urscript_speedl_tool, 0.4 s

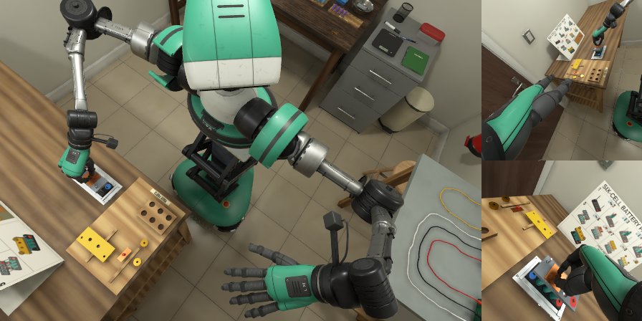R -395 850 281, -3 100 -1, -40 -2 -92, 0, tips 15 37 124, 16 58 125, 7 45 63, -11 43 56, -22 42 51. L 154 575 -1, 4 98 19, 97 -8 23, 49, tips 69 -87 87, 34 -146 93, 6 -157 98, -23 -147 95, -49 -123 82. Base. Camera 1798, 13 91 39, 99 -14 0

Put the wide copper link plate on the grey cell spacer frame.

speedl(in_tool([0.000, 0.001, -0.013, 0.00, 0.00, 0.00]), a=5) # right
rq_move(240) # right
set_thumb([-0.001, -0.013, 0.000]) # right
set_index([0.000, 0.005, 0.000]) # right
set_middle([0.000, 0.001, 0.012]) # right
set_ring([0.001, -0.005, 0.011]) # right
set_little([0.000, -0.004, 0.008]) # right
speedl(in_tool([0.000, 0.000, 0.000, 0.00, 0.00, 0.00]), a=5) # left
rq_move(124) # left
set_thumb([0.000, 0.000, 0.000]) # left
set_index([0.000, 0.000, 0.000]) # left
set_middle([0.000, 0.000, 0.000]) # left
set_ring([0.000, 0.000, 0.000]) # left
set_little([0.000, 0.000, 0.000]) # left
set_base([0.000, 0.000, 0.000])
